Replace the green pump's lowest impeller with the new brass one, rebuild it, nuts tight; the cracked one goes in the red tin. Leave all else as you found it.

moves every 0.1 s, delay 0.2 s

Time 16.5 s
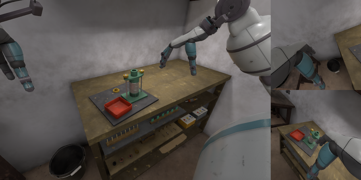C532 R543549374500600500422500562119t521486652i530630654m506630655e638572325 L406543334500600500578499438119t522514652i530370654m506370654e370511218

hold
R497500503
R493501507
R486502515
R480504522
R474505529
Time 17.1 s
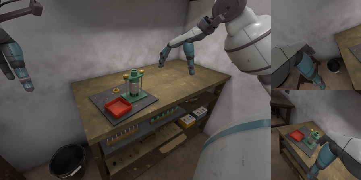C532 R540549377500600500422500562119t521486652i530630654m506630655e637570327 L406543334500600500578500438119t522514652i530370654m506370654e370511218

R469506533
R466505536
R465506537
R466506537
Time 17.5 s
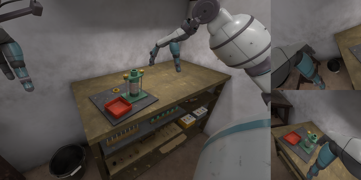C532 R527551390500600499422501562119t521486652i530630654m506630655e632562336 L406543334500600500578500438119t522514652i530370654m506370654e370511218

R466506537e482475522
R468505534e484475519
R471504531
R478503524
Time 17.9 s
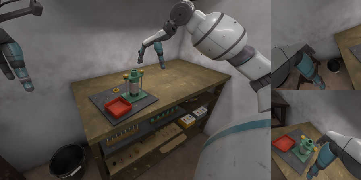C532 R515553404501600499422501562119t521486652i530630654m506630655e626554344 L406543334500600500578500438119t522514652i530370654m506370654e370511218

R485502517
R492502509
R497500504
hold
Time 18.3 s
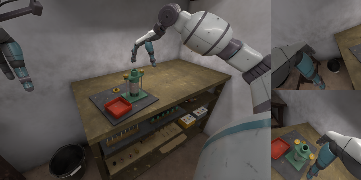C532 R507554413500600500422501562119t521486652i530630654m506630655e619546350 L406543334500600500578499438119t522514652i530370654m506370654e370511218

hold
hold
Ri499500500m500498500
Ri497500500m500476498
Ri494500500m501446482
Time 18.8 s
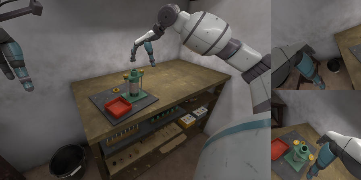C532 R506554414500600500422500562119t521486652i530630654m506630655e619546350 L406543334500600500578499438119t522514652i530370654m506370654e370511218

Ri493500499m502433454
Rm502450448
Rm502477462
Rm501494484
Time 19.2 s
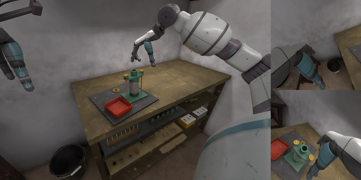C532 R506554414500600500422500562096t521486652i524628653m506577636e619546350 L406543334500600500578499438119t522514652i530370654m506370654e370511218

Rm501498492
Ri499499500m500500494
R499501500500502500500t500503501i499496500
R499502501500505500500t500507501i500493500
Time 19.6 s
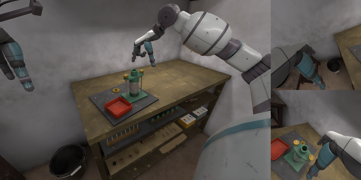C532 R506554414500600500422500562083t521486652i522625654m508554598e619546350 L406543334500600500578499438119t522514652i530370654m506370654e370511218

R499503502500509500500t500510501i500493499
R498504503500514500500t500511501i500493499
R498506502500515500500t500510500i500493499
R498508502500514500500t500511500i500492500
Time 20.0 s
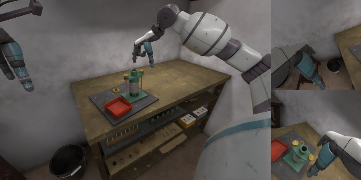C532 R506555414500600500428500570070t522495653i522615655m508555593e619546351 L406543334500600500578499438119t522514652i530370654m506370654e370511218

R499513502500510500500t500511500i500490500
R500520501t500511500i500489500
R500523500t500511500i500489500
R500522500t500510500i500489500
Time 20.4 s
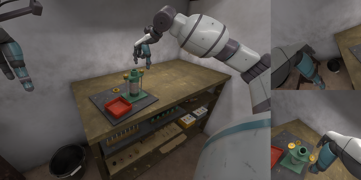C532 R505558415500600500441500581054t522506653i522606655m508555593e619546351 L406543334500600500578499438119t522514652i530370654m506370654e370511218

R500515500t500510500i500494500
R500507500t500509500i500495500
Rt500499500i500498500
Rt501512498i502483497m500500498
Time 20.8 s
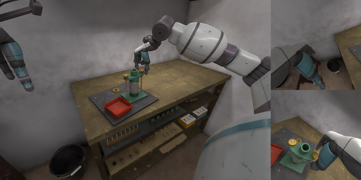C532 R505567415500600500441500581035t522518653i522594655m508554593e621548349 L406543334500600500578499438119t522514652i530370654m506370654e370511218

Rt499500500i500498500m500500499
R504500500t500504500i500500501m500500501
R515500500t500510498i501493499m500500499
R521499497t500501500i500502500m500500501
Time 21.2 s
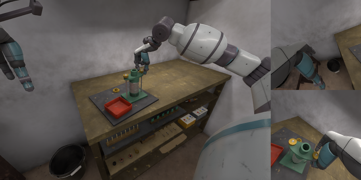C532 R505567415500600500441500581023t522526653i523585654m508554592e621548349 L406543334500600500578499438119t522514652i530370654m506370654e370511218

R502499488
R479499483i499505500
R470500496500500499500
R478500514i500496500
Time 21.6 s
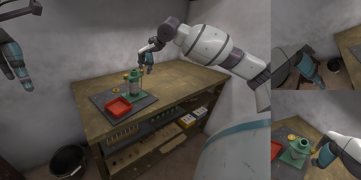C532 R510567413499600500442499581023t521529653i522591655m508554593e623551346 L406543334500600500578499438119t522514652i530370654m506370654e370511218

R503500526
R525500523
R532500504t497504500i500499500e517513485
R520501485t498505500e518512484
